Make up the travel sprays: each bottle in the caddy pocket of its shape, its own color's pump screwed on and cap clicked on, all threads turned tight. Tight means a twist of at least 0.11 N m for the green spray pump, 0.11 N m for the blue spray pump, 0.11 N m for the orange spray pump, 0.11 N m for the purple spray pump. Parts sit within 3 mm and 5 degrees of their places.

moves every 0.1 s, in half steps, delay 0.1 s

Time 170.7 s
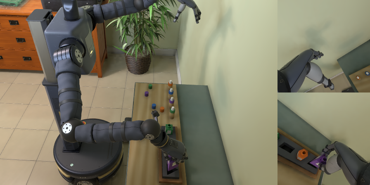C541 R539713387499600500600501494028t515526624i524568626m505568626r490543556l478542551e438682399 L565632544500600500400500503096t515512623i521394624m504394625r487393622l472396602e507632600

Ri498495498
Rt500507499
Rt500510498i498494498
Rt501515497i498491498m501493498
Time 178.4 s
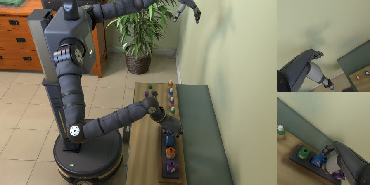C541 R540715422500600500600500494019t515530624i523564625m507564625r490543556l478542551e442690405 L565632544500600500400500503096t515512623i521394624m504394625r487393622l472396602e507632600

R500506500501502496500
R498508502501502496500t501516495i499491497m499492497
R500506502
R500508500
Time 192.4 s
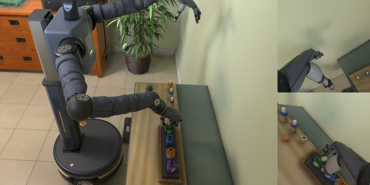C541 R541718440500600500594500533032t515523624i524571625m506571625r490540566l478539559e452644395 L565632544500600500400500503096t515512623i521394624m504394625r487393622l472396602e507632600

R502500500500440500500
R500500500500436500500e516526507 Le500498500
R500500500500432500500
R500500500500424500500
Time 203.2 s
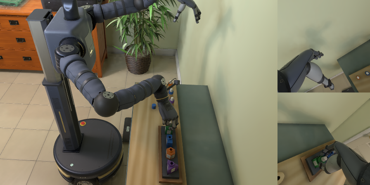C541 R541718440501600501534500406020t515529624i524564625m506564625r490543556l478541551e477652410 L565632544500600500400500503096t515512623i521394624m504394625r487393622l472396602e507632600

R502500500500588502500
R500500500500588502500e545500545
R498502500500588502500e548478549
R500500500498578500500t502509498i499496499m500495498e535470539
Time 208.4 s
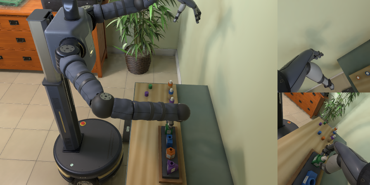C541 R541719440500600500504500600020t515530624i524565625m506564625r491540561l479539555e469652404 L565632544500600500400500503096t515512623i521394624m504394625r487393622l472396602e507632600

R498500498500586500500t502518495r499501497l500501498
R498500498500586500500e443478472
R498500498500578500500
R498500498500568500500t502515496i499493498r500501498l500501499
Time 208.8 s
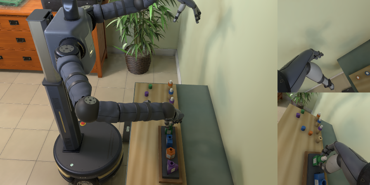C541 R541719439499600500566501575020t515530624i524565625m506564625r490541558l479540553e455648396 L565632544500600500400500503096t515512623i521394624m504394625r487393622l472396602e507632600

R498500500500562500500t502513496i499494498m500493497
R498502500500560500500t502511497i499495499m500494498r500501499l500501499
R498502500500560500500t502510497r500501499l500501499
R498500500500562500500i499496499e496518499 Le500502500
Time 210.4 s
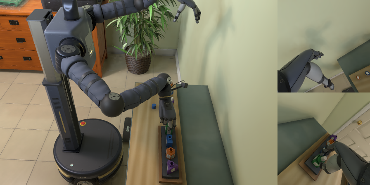C541 R541719440501600500502500400018t512530624i524563625m506563625r490543556l478542551e482657415 L565632544500600500400500503096t515512623i521394624m504394625r487393622l472396602e507632600

R498502502500584502500t507521493e547468545
R498502500500576502500t509519494i498492497m500490496e537470539
R500500500500558502500t510517495e525478529
R500500500500538502500t511517495e517480521
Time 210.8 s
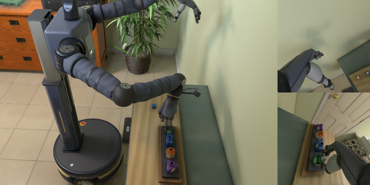C541 R541719440500600500445500416018t510530623i525563625m506564626r490543556l478542551e490651423 L565632544500600500400500503096t515512623i521394624m504394625r487393622l472396602e507631600

R498500500500522500500i497492498
R498500500500512500500t510515496i498494498m499491496e503494503
R500500500502508500500t504506499i499497500m499496499e503490503
R502500498500508500500t498500500i501499500m500503501e503488503 Le500496500
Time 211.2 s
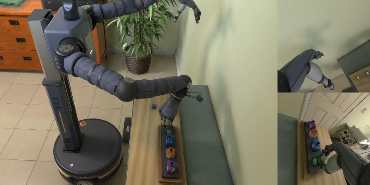C541 R541719440500600500433500426018t512530624i524565625m506561625r490543556l478542551e491649425 L565632544500600500400500503096t515512623i521394624m504394625r487393622l472396602e507632600

R502500498t498498500i501500500m501504501e503486503
Rt499497499i500502499m501506500e503488503
Rt500496500i500504499m500505500
R500498500t503495500i499506500m500506500r500498504l500498503
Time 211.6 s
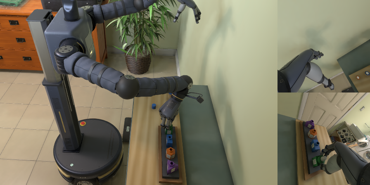C541 R541719440500600500431500428024t510527623i525566625m507566625r490543556l478542551e492646426 L565632544500600500400500503096t515512623i521394624m504394625r487393622l472396602e507631600

Rt504496501i499504501l500499503
Rt504498501m500502500r500498507l501498506
Rt503499501r500500504l500500504
R500486500r500500504l500500503
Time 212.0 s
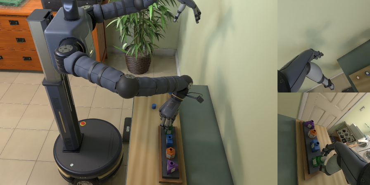C541 R541719440499600500431500428033t513523624i524571625m507571626r490541561l478540555e492646426 L565632544500600500400500503096t515512623i521394624m504394625r487393622l472396602e507631600

R500470502l500500502e498470500
R502454510500488498500i500501500r500500502e499444504
R502442520500472498500t500498500i500502500m500502500r500500502e497438505
R506456536500450500500l500500501e499458506
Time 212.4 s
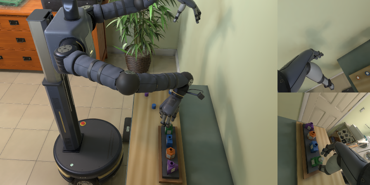C541 R541712441500600500436500423034t515523625i524571625m507571626r490541564l478540558e491637426 L565632544500600500400500503096t515512623i521394624m504394625r487393622l472396602e507632600

R509482549500428502500r500499501e502474508
R510502557500418502500e502482508
R513506559500418500500l501499501e501486506
R510508557500418498500e498486502
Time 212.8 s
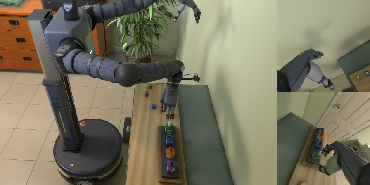C541 R543708452500600500485500401037t515521625i524573625m507573626r490540566l478540559e492632428 L565632544500600500400500503096t515512623i521394624m504394625r487393622l472396602e507631600

R510508557500418498500e495488497
R510508557500418500500e495492495
R510510557500418500500e492490492
R512510557500416500500e492494490
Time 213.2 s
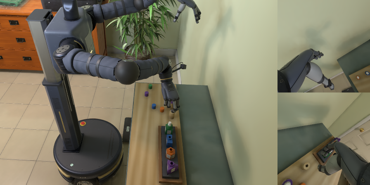C541 R546710465500600500547500412037t515521625i524573625m507573626r490540566l479539560e491630427 L565632544500600500400500503096t515512623i521394624m504394625r487393622l472396602e507631600

R513508559500416500500e488496484
R510508557502418500500e488500484
R510508557502418500500e488502484
R510508555502420500500e491504488
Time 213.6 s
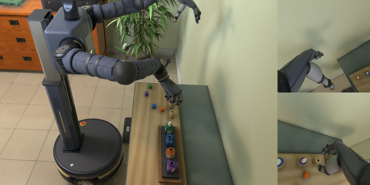C541 R548712478500600500591500458037t515521625i524573625m507573626r490540566l479539560e489629425 L565632544500600500400500503096t515512623i521394624m504394625r487393622l472396602e507631600

R511508551500426500500e494504489
R510506539500442500500e497502495
R508504525502462500500e500502500
R503502514502480500500
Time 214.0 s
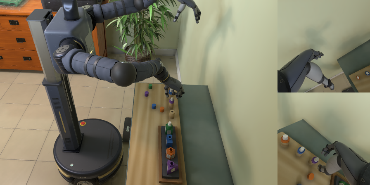C541 R550713488500600499600500507037t515521625i524573625m507573626r490540566l479539560e488630424 L565632544500600500400500503096t515512623i521394624m504394625r487393622l472396602e507631600

hold
hold
hold
R500514500
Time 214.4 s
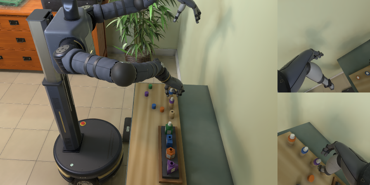C541 R550714489500600500599500513037t515521625i524573625m507573626r490540566l479539560e488630424 L565632544500600500400500503096t515512623i521394624m504394625r487393622l472396602e507631600

R500528500
R498536500
R498538500t500505500i500496500m500495500
R500532500t500506500i500495500m500494500
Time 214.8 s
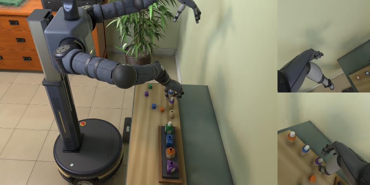C541 R550720489500600500599500513037t515521625i524573625m507573626r490540566l479539560e490635424 L565632544500600500400500503096t515512623i521394624m504394625r487393622l472396602e507631600

R500522500t500506500i500495500m500494500
R500512500t500505500i500495500m500495500
R500506500t501505499i500498500m499497499
Rt501514496i499493498m499493497r500500498l500500498
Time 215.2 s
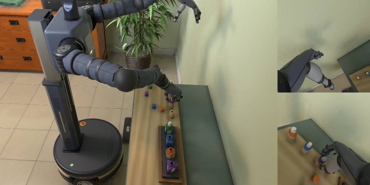C541 R550724489500600500599500513023t515528625i524566626m507566626r490540566l479539560e490637424 L565632544500600500400500503096t515512623i521394624m504394625r487393622l472396602e507631600

Rt502516495i499493498m499492497r500500497
Rt501514496m500493498l501500497
Rt501512497r500500497
R500496500t500511497m500494498r500500497l501501497
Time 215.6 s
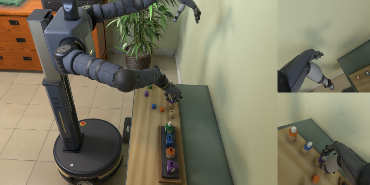C541 R550724489500600500599500513020t515530624i524565625m506565625r490540563l479539557e490637424 L565632544500600500400500503096t515512623i521394624m504394625r487393622l472396602e507631600

R500482500i499495499
R500462500t500509497i499496499m500495498r500500497l500500498e489494486
R500432500t500508498l500500498e482474481
R497408497m500496498r500500497l500500498e478454484
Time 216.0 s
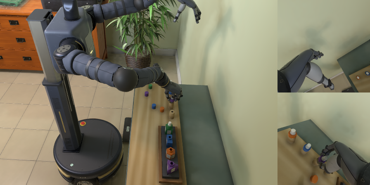C541 R550719489500600500599500513020t515530624i524565625m506565625r491540560l479540554e488634422 L565632544500600500400500503096t515512623i521394624m504394625r487393622l472396602e507631600

R496398482500496500500l500501498e466446477
R494408462500490502500r499501498e453456463
R491440430500480502500i500497499m500496499l500501499e437482444
R487474403500472500500t500509498r499501499l500501499e421506429
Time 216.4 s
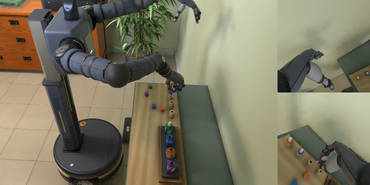C541 R549698483500600500598500518020t515529624i524565625m506565625r490540557l479541552e478626414 L565632544500600500400500503096t515512623i521394624m504394625r487393622l472396602e507631600

R486494388500468500500t500511498i499496499m500495499r500502499e418518432
R486500388500468500500t500509498l500501499e422522443
R486500390500468500500
R487500392500468500500m500494498r500501499
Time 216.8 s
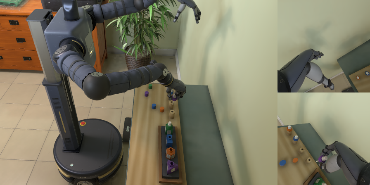C541 R546696459500600501592500540020t515530624i523565625m506565626r490542556l478542551e460631400 L565632543500600500400500503096t515512623i521394624m504394625r487393622l472396602e507632600

R486502390498468500500m500495498
R486502388498468500500
R484502391500466500500t500507498i500496499
R485502393500466500500e480512492
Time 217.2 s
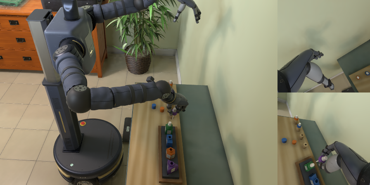C541 R544697434500600501579500561020t514530624i523565625m506565625r490543556l478542551e450638395 L565632544500600500400500503096t515512623i521394624m504394625r487393622l472396602e507631600

R487500392498468500500i500497499m500496498
R487498392498468498500
R486502390500468500500t500509497i499497499
R486504390500468500500t500510497i499496499m500495498
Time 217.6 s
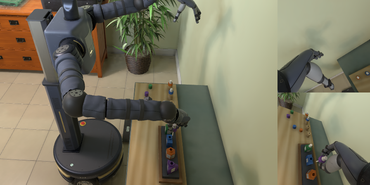C541 R541697413500600500565500576021t514529624i524565625m506565625r490543556l478542551e450640394 L565632544500600500400500503096t515512623i521394624m504394625r487393622l472396602e507631600

R488512396498468500500t501512497i499495499m500494498
R490524408498472500500t501514496i499493498m500492497e563512527
R493534442498482500500t501515496e548512524
R498534474
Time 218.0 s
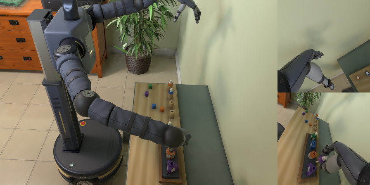C541 R538701389500600501544499590020t514530624i524564625m507565625r490543555l478542551e462643400 L565632544500600500400500503096t515512623i521394624m504394625r487393622l472396602e507631600

R500522490t501512497i499495499m499493498
R500506498498500500500t501509498i499496499m499495498
Rt501508498
Ri499496499
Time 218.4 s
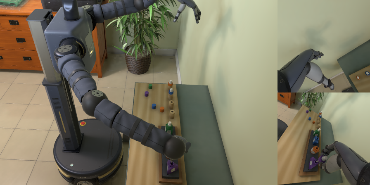C541 R538705387500600500542500591020t514530624i524565625m506565625r490543555l478542551e464645400 L565632544500600500400500503096t515512623i521394624m504394625r487393622l472396602e507631600

R500500500t500508498m500496499
R500506500500500498500
R500512498502500498500
R502514500502500498500
